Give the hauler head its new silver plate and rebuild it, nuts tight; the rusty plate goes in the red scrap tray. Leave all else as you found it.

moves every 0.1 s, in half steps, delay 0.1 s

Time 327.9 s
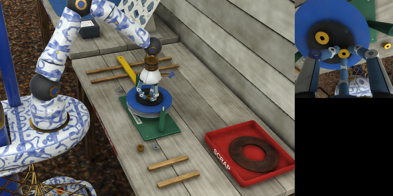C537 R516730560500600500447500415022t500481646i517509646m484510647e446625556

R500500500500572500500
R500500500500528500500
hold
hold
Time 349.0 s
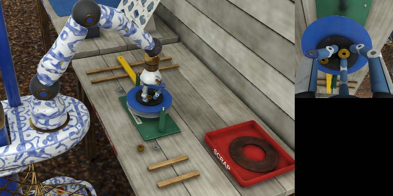C537 R516730560500600500400500495032t500476646i521512647m479512646e456622529

R500500500500504500500t500504500i495497500m504498500
Rt500504500i495497500m504498500
R500500500500504500500t500501500i496498499m503498499
R500500500500510500500t500506497i490495495m509495496
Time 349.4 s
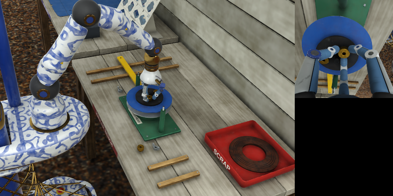C537 R516730560500600500400500497025t500480647i518510647m482510647e456622529

R500500500500546500500t500511495i485492491m515491492
R500500500500588500500t500512494i483491490m516491491
R500500500500608500500e489498526
R500498500500610500500i484492491
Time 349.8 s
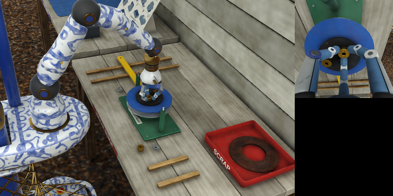C537 R516730560499600500408500539022t500481646i517509646m484510646e455621532

R500498500500612500500m513489492
R501500498500612500500i483493491
R500498500500612500500
R500498500500610500500
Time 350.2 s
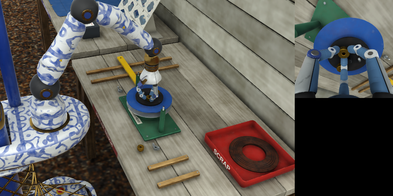C537 R516730560500600500456500590022t500481646i517509646m484510646e454621535

R500498500500612500500
R500498500500612500500
R501498498500612500500
R501498498500612500500
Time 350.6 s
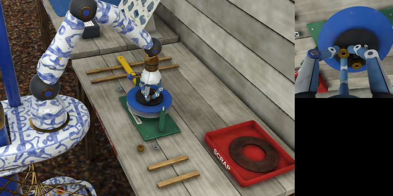C537 R516730560500600500536500593022t500481646i516509646m484510646e452621539

R501498498500612500500
R500498500500612500500
R498498499500610500500
R500500500500612500500i483496492m513488492e492504527
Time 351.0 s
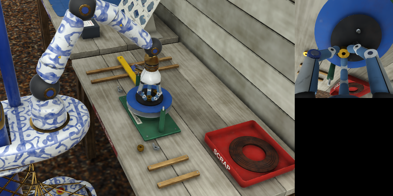C537 R516730560500600500596500528022t500481646i517507646m484510646e450622544

R498498499500612500500
R498498499500612500500
R499498497500612500500
R498498499500612500500
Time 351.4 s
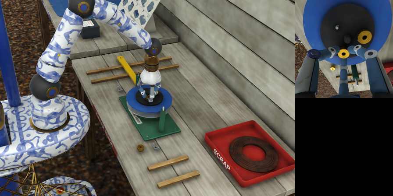C537 R516730560500600500591500458022t500481646i516509646m483509646e449622548

R498498499500610500500
R498498499500612500500i484492492m514490492
R498498499500612500500
R498498499500612500500e489512535
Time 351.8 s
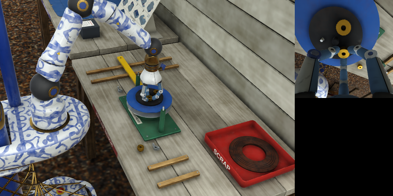C537 R516730560500600500522500402022t500481646i516509646m483509646e447624554

R500498500500612500500
R500498500500610500500
R500498500500610500500
R500498500498604499500
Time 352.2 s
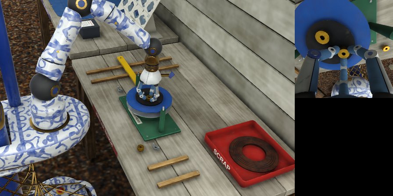C537 R516730560499600500452500412022t500480646i516509646m483509646e446627560

R500498500498566499500
R500498500500524500500
R500498500
R500498500500500500500t500507497i490495495m509492495
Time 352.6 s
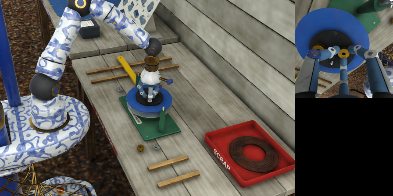C537 R516731560499600500416499446022t500481646i516509646m483509646e445629564

Rt500506498i492496496m507494496
R500498500500498500500t500502499i497499499m503498499
Rt500500499i500501500m500501500
R500498500500496500500t500499500i501500500m499501500
R500498500500488500500t500498500i501501500m499501500
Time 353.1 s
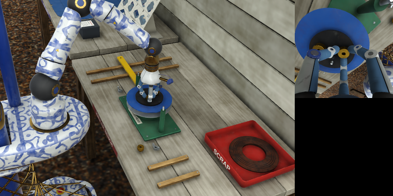C537 R516730560499600500417499445025t500479646i517510647m482510647e445629564

R500492500500450500500t500498500i502501500m498501500
R500486500500406500500t500498500
R500488500500384500500t500499500
R500496500500380500500i502501499
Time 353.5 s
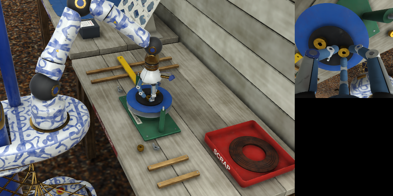C537 R516729560500600500451500413030t500477646i519511647m480511647e445626558

R500500500500380500500
R498500499500380500500t500499501i502501500m499501500
R500500500500380500500
R500500500500380500500
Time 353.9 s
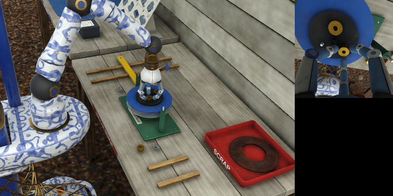C537 R516728560500600500525500403031t500476646i521512646m479512647e447623553

R500498500500380500500
R500498500499380502500
R500500500499380502500e508496482
R500500500500380500500
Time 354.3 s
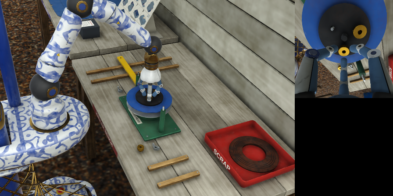C537 R516728560500600499591500458033t500476647i521512647m479512647e448622547

R500500500500378500500
R500500500500380500500
R500500500499380502500
R498498499499380502500
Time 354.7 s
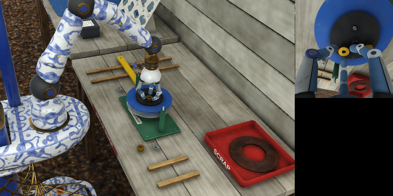C537 R516729560500600500590500544033t500476647i521512647m479512647e450621543

R500498500500380500500
R500500500500380500500
R500500500499380502500
R500500500499380502500
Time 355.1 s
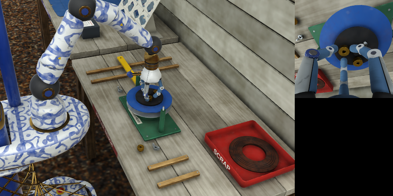C537 R516728560500600500524500597033t500476647i521512647m479513647e452621538

R500500500500378500500
R500500500500378500500e504500486
R500500500500380500500
R500502500500380500500
